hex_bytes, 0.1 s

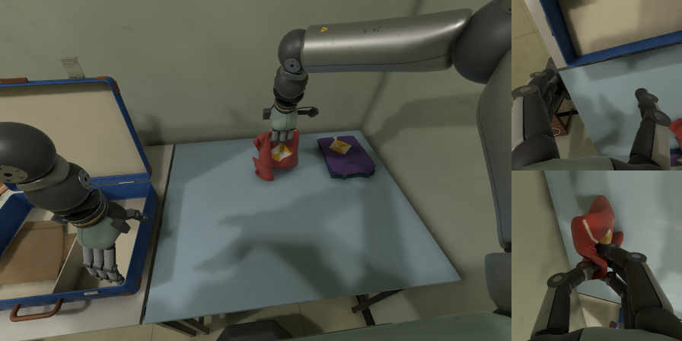R 74 458 553, -3 95 32, 11 32 -94, 0, tips 0 -4 141, 23 3 144, 0 14 147, -23 1 142. L -300 500 201, 0 100 0, 19 0 98, 122, tips 0 71 145, 23 -69 147, 0 -69 147, -23 -69 147. Base. Head -7 49. Camera 1431, 0 75 66, 100 0 0

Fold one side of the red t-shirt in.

7FE86B829800800800FFF800800800800800800800800800800800800800800800800800800069800800800800800800800800800800800800800800800800800
